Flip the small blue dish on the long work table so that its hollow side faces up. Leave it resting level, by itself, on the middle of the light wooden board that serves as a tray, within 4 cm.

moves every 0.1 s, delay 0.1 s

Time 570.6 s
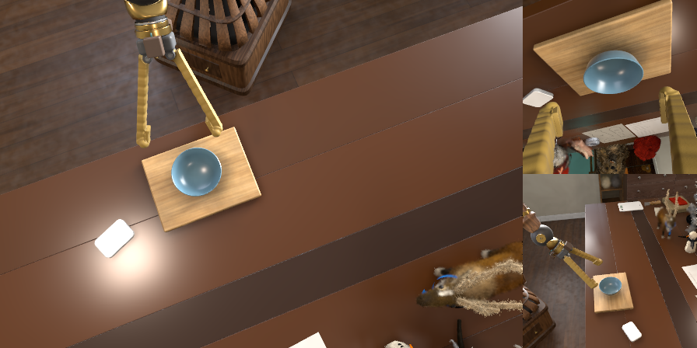C576 R450703320512571430599500516140

hold
hold
hold
hold
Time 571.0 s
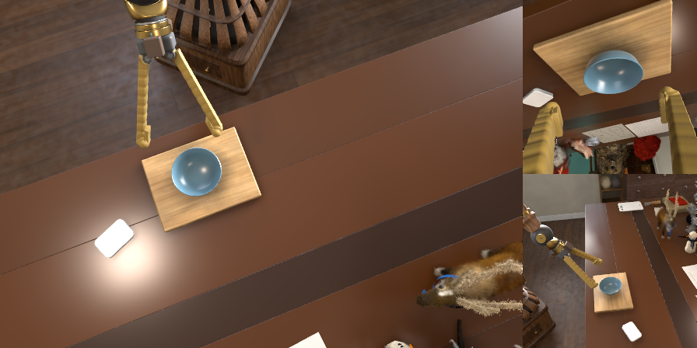C576 R450703320512571430599500516140

done
